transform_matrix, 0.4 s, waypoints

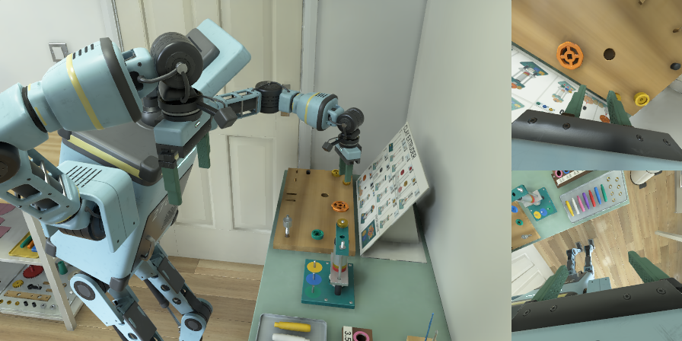R 328 -281 509, 0 0 -100, 0 -100 0, 110. L 532 458 106, 0 0 -100, -50 87 0, 39. Base. Camera 633 -846 904, -27 81 -52, 95 30 -2
right matrix: 1.000 0.001 0.001 0.328 0.001 -1.000 0.001 -0.281 0.001 -0.001 -1.000 0.509; gripper: 0.110
left matrix: -0.865 -0.501 0.001 0.532 -0.501 0.865 -0.004 0.458 0.001 -0.004 -1.000 0.106; gripper: 0.039
base: 0.000 0.000 0.000

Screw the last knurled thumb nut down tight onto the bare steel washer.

right matrix: 1.000 0.001 0.000 0.328 0.001 -1.000 0.001 -0.281 0.000 -0.001 -1.000 0.509
left matrix: -0.705 -0.709 0.001 0.535 -0.709 0.705 0.001 0.530 -0.001 0.000 -1.000 0.061
